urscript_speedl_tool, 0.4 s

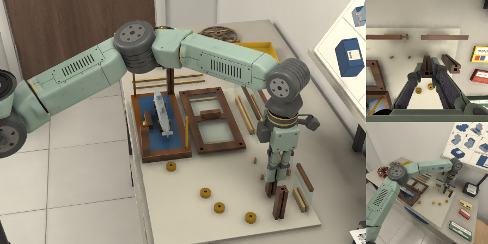R 206 791 814, 0 100 0, 18 0 -98, 19. Base. Camera 891, 0 62 78, 100 0 0

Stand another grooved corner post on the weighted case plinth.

speedl(in_tool([-0.095, -0.154, -0.087, 0.00, 0.00, 0.00]), a=5)
rq_move(255)
set_base([0.000, 0.000, 0.000])
